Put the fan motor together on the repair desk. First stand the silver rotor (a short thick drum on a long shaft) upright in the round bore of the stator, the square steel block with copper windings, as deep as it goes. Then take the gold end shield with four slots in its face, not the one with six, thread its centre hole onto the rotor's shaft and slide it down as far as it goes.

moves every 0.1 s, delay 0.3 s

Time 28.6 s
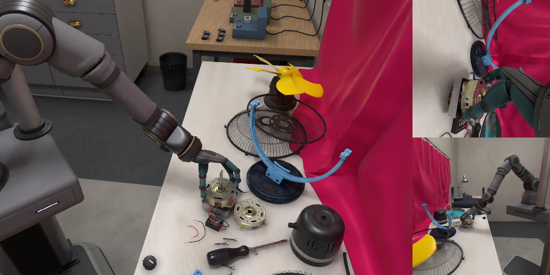C539 R510645385522586455593496538071t512495605i517577606m503579606e431544375

Ri500502500m500502500
Rt500499500i500502500m500502500
Rt500499500i500502500m500503500
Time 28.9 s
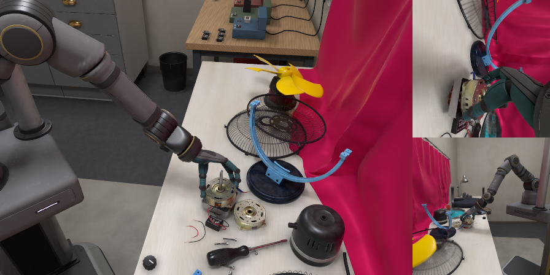C539 R510645385522586455593496538072t512494605i517577606m503579606e431544375

Rt500498499i500503500m500504500
Rt500498499m500503500
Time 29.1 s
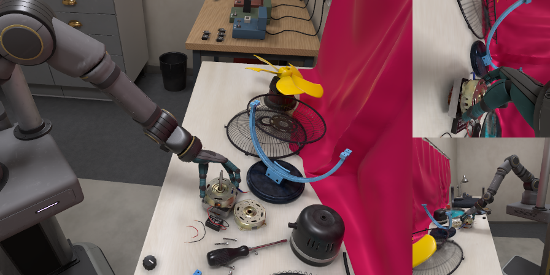C539 R510645385522586455593496538075t512493604i517579606m503581606e431544375

hold
Ri500501500m500501500
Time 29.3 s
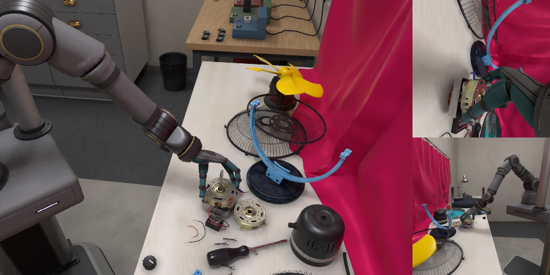C539 R510645385522586455593496538080t512491604i517582606m503584606e431544375

Rt500501500i500504499m500503499
hold
hold
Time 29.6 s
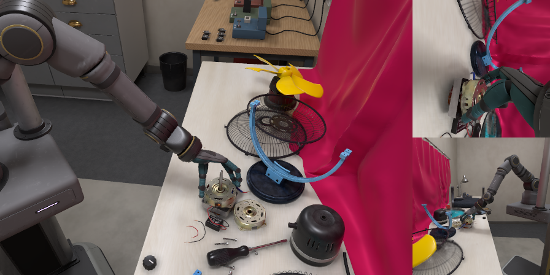C539 R510645385522586455593496538080t512491603i517583606m503585606e431544375

Rm501501500
hold
hold
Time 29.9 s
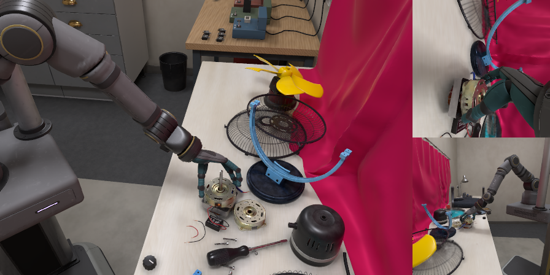C539 R510645385522586455593496538081t512491603i517586605m503587605e431544375

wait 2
R499500500i501501500
R497494505t501498499i501503499m500502500
R495487510t501498500
R492479517
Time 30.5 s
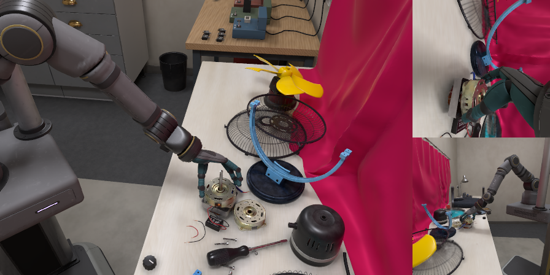C539 R510645385522586455593496538081t512492603i517587605m504588605e431544375

R490473522t500499500
R488468527
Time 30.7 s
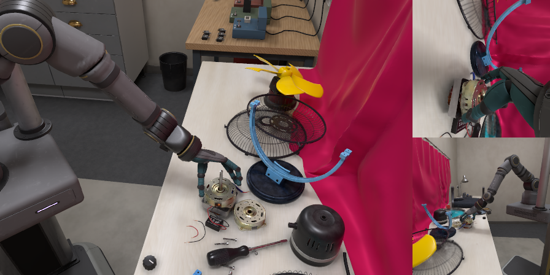C539 R510644386523586455592496538081t513490603i518589604m504589605e430543375

R486465532
R486465532
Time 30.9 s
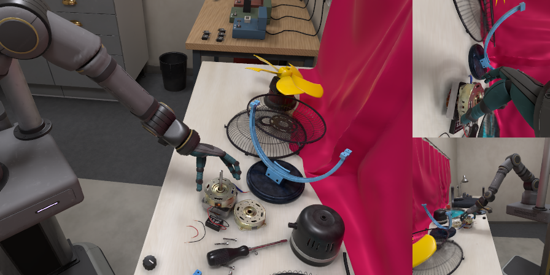C539 R508640389523586455592495538081t513489603i518589604m504590605e428540376

R487468529
R489474524
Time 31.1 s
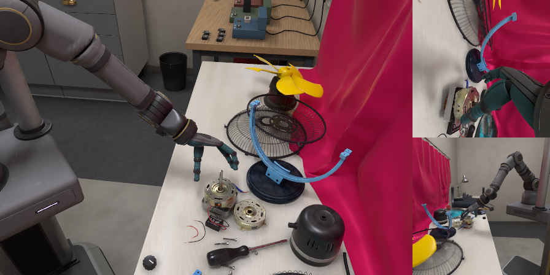C539 R506635394523586455592495538081t513490603i518589604m504590605e425537378

R492481518
R495488511
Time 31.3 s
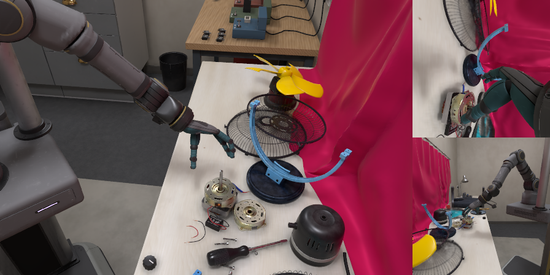C539 R504629399523586455592495538081t513489603i518589604m504590605e422535379

hold
hold
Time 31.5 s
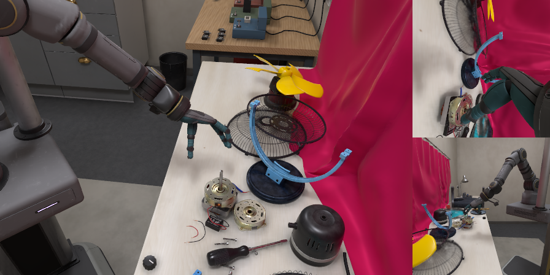C539 R503626402523586455592495538081t513489603i518589604m504590605e420533379

hold
hold
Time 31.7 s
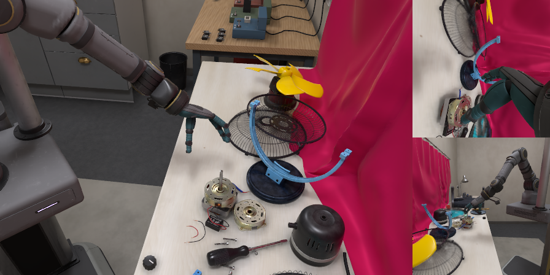C539 R502624403523586455592496538081t513489603i518589604m504590605e419532379

hold
hold
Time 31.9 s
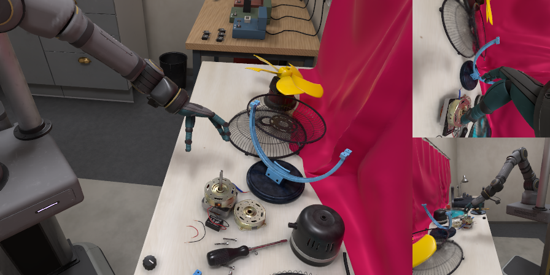C539 R502624404522586455592496538081t513489603i518589604m504590605e419532379

hold
hold
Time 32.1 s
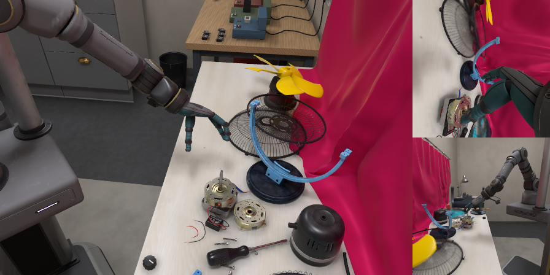C539 R502624404522586455592496538081t513489603i518589604m504590605e419532379

hold
hold
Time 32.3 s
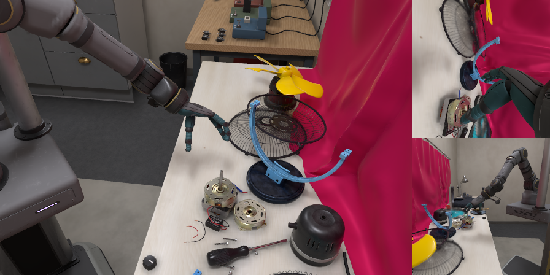C539 R502624404522586455592496538081t513489603i518589604m504590605e419532379

hold
hold
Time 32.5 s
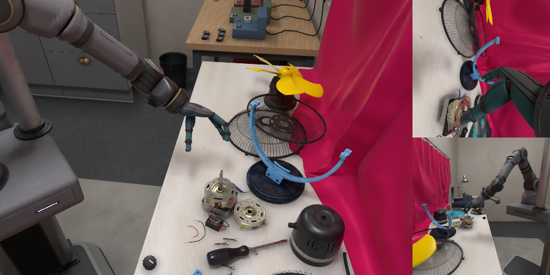C539 R502624404522586455592496538081t513489603i518589604m504590605e419532379

hold
hold
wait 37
done
